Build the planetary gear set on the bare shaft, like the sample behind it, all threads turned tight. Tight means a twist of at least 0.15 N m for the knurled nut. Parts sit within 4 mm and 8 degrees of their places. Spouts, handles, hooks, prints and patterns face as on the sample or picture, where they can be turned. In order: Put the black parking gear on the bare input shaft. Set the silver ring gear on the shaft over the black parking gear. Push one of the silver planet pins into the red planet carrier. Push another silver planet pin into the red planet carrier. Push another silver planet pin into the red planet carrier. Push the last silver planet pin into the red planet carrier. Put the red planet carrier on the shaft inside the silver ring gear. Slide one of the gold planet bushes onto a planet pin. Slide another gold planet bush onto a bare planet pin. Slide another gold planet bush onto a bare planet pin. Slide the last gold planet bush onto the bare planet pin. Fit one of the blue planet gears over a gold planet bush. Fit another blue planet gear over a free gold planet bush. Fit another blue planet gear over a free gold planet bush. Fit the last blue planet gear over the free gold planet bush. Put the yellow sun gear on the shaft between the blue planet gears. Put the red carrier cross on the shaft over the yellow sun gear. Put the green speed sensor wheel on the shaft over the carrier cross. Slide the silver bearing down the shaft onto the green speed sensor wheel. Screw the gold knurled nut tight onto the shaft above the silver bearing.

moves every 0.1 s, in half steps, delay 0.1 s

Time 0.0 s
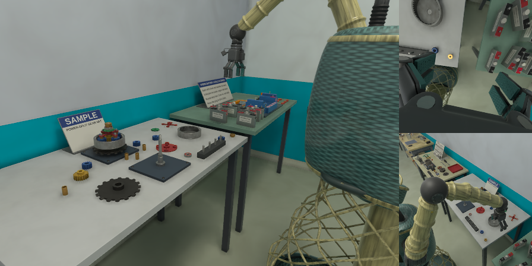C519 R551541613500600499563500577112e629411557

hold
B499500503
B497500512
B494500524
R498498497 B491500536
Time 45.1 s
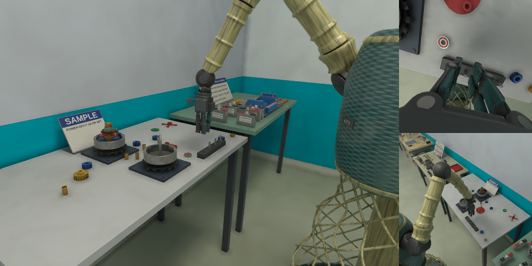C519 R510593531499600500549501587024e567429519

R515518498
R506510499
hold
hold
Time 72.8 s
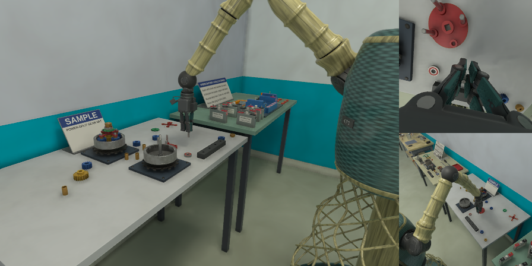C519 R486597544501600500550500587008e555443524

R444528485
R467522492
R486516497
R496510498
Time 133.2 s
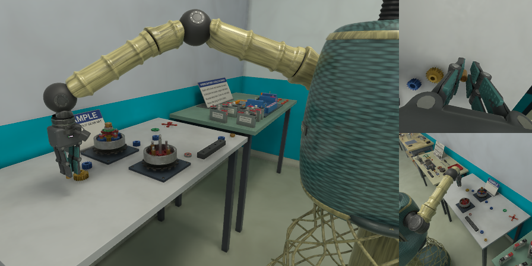C519 R402597434499600500448500414015e497486483

R562436551501478497500
R568442557501476497500
R569448558499474498500
R573454561499474498500
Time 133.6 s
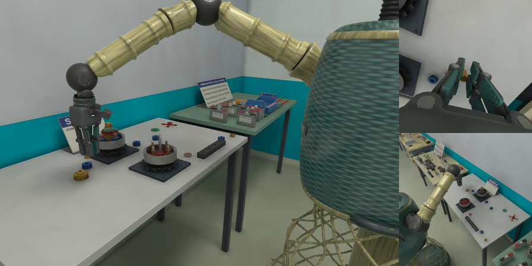C519 R415583445499600500463499407015e506469497

R575460564501472497500
R577464563502472499500
R578468565502472499500e558462582
R579470567501472497500
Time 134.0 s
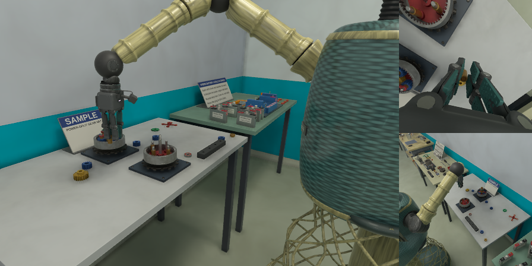C519 R432575459498600500483500401015e518456514

R578476569501470497500
R580482568501470497500
R581488567501470497500
R583492569502470499500
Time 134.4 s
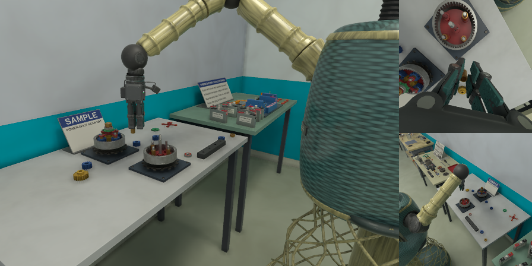C519 R449570474499600500506500400015e532450532

R581500570502472499500
R577508568501472497500
R567516559501474497500
R559524550501478497500e543516558
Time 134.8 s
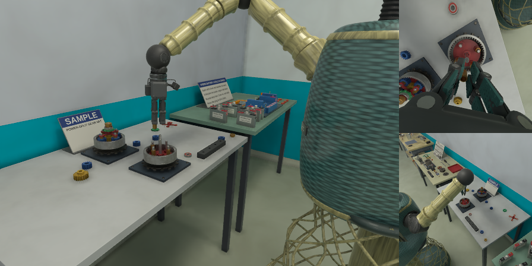C519 R466570489499600499527500404015e547448548

R548530539502482499500e530518545
R538536531502486499500
R525540522500490500500
R516542514500494500500
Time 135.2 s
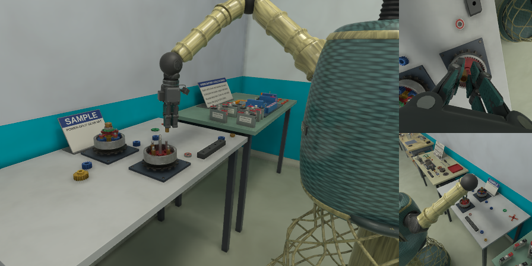C519 R476577497500600500539500408015e554451558

R510536508
R504524502
R502510499
hold
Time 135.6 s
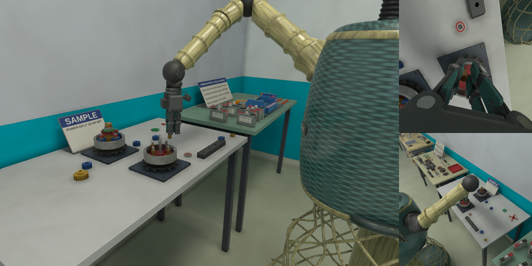C519 R477584499500600500541500409015e553454560

hold
R500500500
hold
R496502498
R493502497
R492502495499498498500
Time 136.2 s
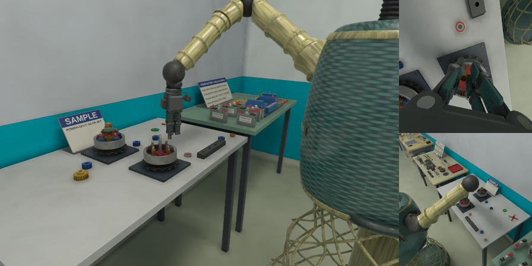C519 R477584499500600500540500409015e552454560

R491502494
R490504495
R490504495
R492504495
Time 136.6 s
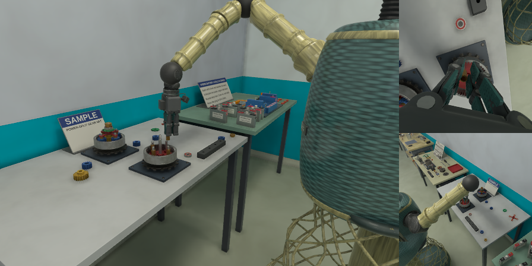C519 R475585498500600499541499409015e550456559

R496506498
R499510498
R501512497
R502512499
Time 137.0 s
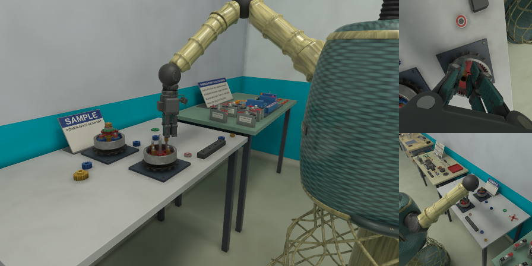C519 R474587497500600499541499409015e549456558

R500510500
R500510500
R500510500
R500510500
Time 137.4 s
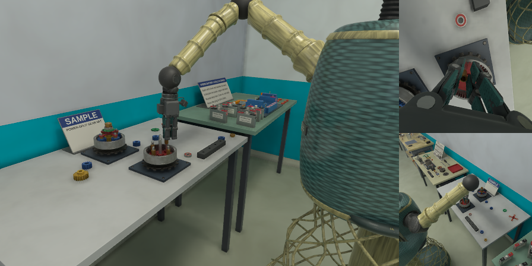C519 R474589497500600499541499409015e547457558

R500510500
R502510499
R502510499
R500510500
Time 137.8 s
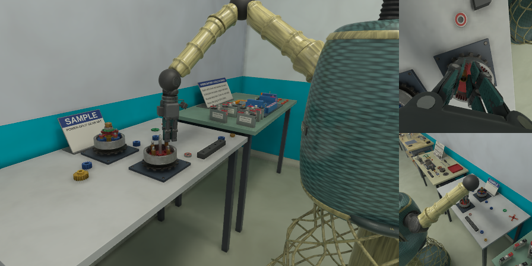C519 R474592497500600499541499409015e546458557

R500510500
R502512499
R502512499
R502510499
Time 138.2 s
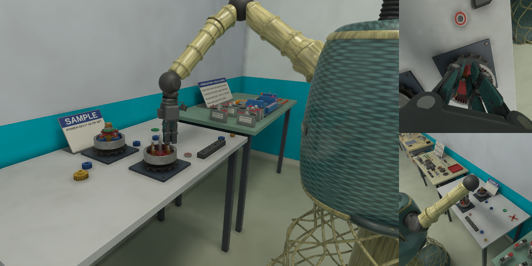C519 R474594497500600499541499409015e545459557

R502508499
R502508499
R500508500e499508506
R500506500
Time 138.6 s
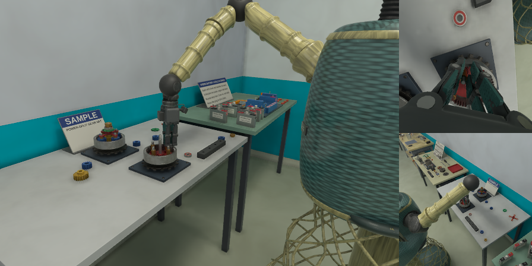C519 R474596497500600499541499409015e544460557

R500506500500500500500
hold
hold
R500500500
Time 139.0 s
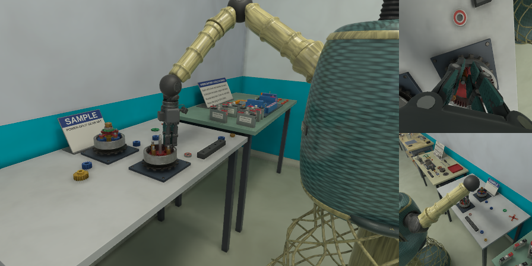C519 R474596497500600499541499409015e544460558

hold
hold
hold
R500500500
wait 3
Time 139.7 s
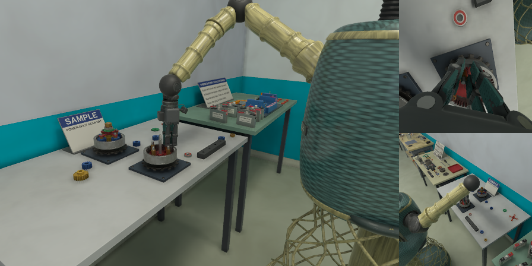C519 R474596497500600499541499409015e544460557

hold
R500500500500500500510
R500500500500500500508
hold
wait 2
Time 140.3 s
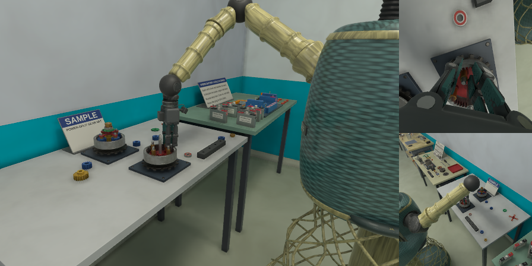C519 R474596497500600499541499409023e544461558

hold
R501492497
R502484499
R502464499
R500446500500502500500
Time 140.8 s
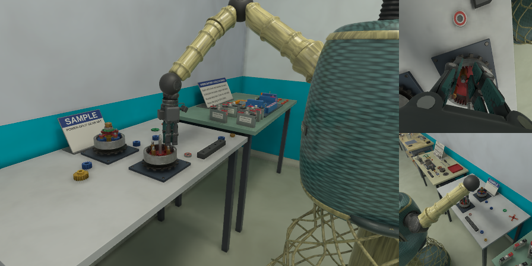C519 R474594497500600499541499409023e545460558

R496440505500504500500
R491444508500504500525
R485454514500508500500
R478464521500512500500
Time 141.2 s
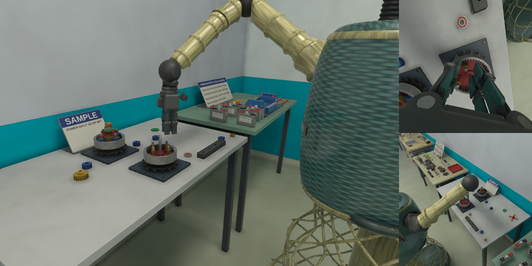C519 R473582499500600499539499408035e551455559

R473474528500516500500e507502507
R465480535500518500500e501506506
R456490543500524500500e494508501
R450500552502528499500e487512498
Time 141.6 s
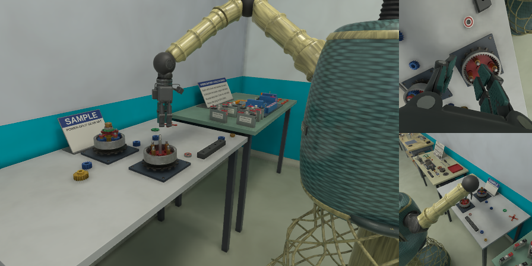C519 R466576506500600499526499404048e553454560

R442512559502532499500
R437522565500536500500
R436532568501536502500
R436538568501534502500
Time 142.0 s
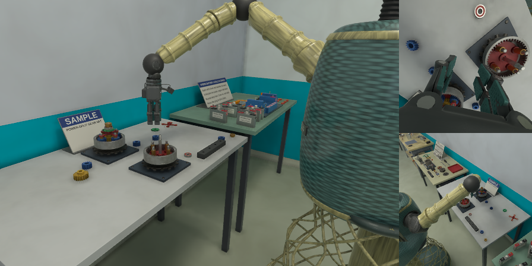C519 R453580519500600499501499400048e549458560

R437544565501534502500
R437550562501534502500
R441558560501534502500
R448560556501530502500
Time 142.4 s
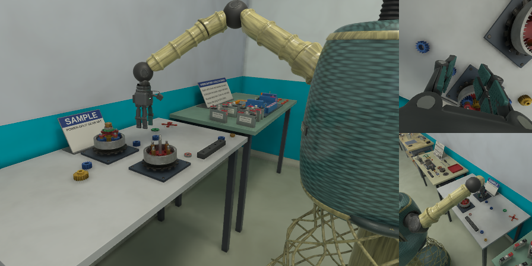C519 R439590533500600499476499403048e540467558

R458556542503524501500
R470548528503516501500
R483536515501508502500e484530501
R493524507e494522506
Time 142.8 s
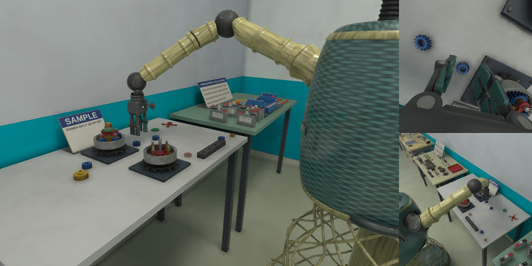C519 R431601542501600500460500408048e531477556

R499512503501502502500
hold
hold
hold
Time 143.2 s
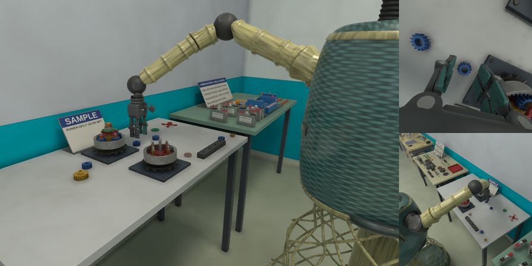C519 R431604542500600500459500409048e530480556

R499508498
R499518498
R500530496
R501536497
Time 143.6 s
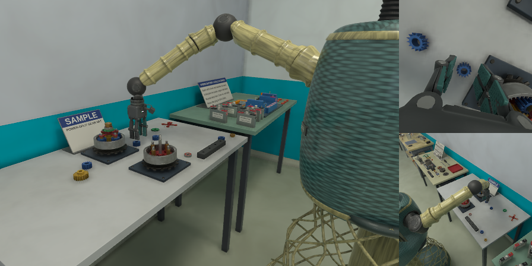C519 R430607542500600500459500409048e530481556

R501534497
R499524498
hold
R502502499
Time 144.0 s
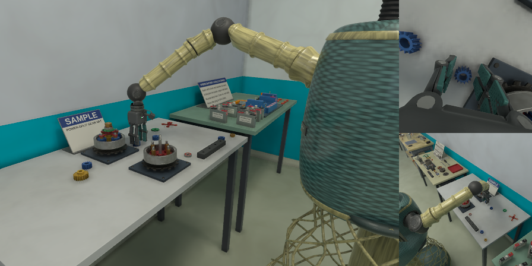C519 R430613542500600500459500409048e527484556

R502498499498500501460
R502500499498500501460
R500500500500500500460
R499500498500500500464
